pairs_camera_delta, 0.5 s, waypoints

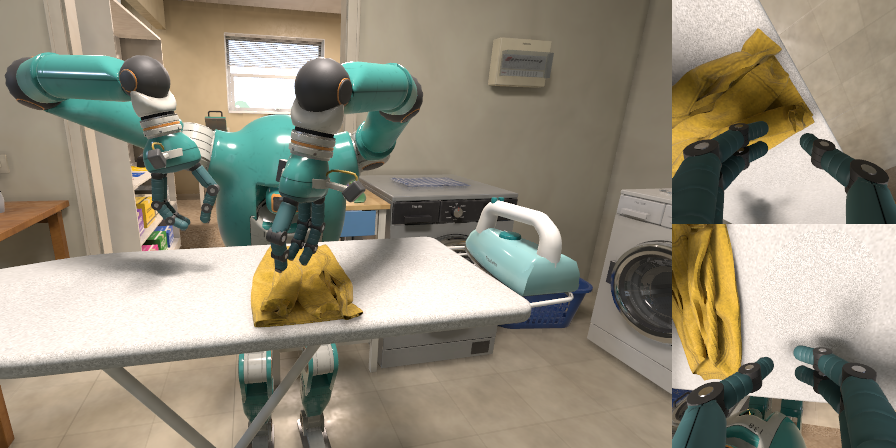R -254 -11 670, 21 93 31, -96 25 -9, 20, tips 0 -19 145, 12 18 146, -12 18 146. L -65 47 542, -21 94 26, -38 17 -91, 32, tips 0 25 145, 12 -24 146, -12 -24 146. Camera 1165, 2 -96 -28

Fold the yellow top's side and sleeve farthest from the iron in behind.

R: position x=+0 y=+0 z=+0 grip=+1 thumb thumb_x=+0 thumb_y=-1 thumb_z=+0 index index_x=+0 index_y=+0 index_z=+0 middle middle_x=+0 middle_y=+1 middle_z=+0 | L: position x=-20 y=+44 z=-3 rotation rx=+3.7 ry=-16.6 rz=-6.7 grip=+1 thumb thumb_x=+0 thumb_y=+0 thumb_z=+0 index index_x=+0 index_y=+0 index_z=+0 middle middle_x=+0 middle_y=-1 middle_z=+0
